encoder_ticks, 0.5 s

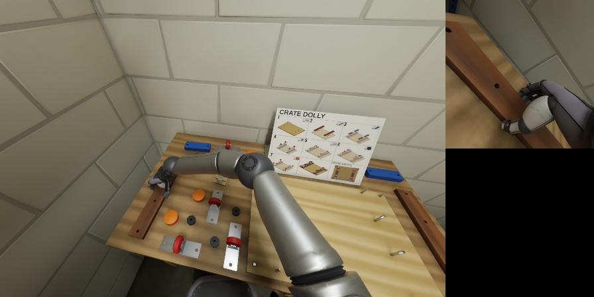R joints 93 -7 62 67 -70 -29 -7, 478 241 17, 0 0 -100, 28 96 0, 53, tips 13 6 105, 18 71 105, 3 72 105, -10 71 102. Torso joints 735. Base. Head -4 46. Camera 132 -5 610, 70 -4 -72, -6 -100 0
3105,1964,2755,2805,1247,1719,1966,53,13,6,105,18,71,105,3,72,105,-10,71,102,735,0,0,2048,2007,2567

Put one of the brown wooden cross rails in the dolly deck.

3140,1993,2746,2864,1242,1730,1994,36,14,34,101,18,56,104,3,64,104,-10,68,102,735,0,0,2048,2007,2567
